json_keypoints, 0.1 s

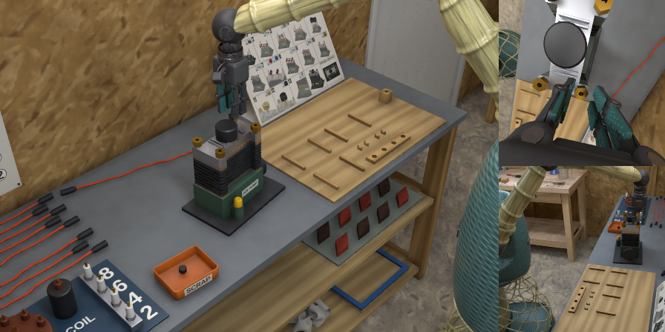R 833 -35 257, 0 0 -100, 97 -24 0, 34. Camera 92 1217 1197, 38 -69 -62, -88 -48 -1
{"arm": {"points": [833.4, -35.3, 376.5, 807.2, -28.7, 256.6, 859.4, -41.8, 256.5]}}

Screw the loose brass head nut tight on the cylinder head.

{"arm": {"points": [828.7, -37.1, 406.3, 782.8, -26.9, 286.3, 874.4, -47.3, 286.2]}}
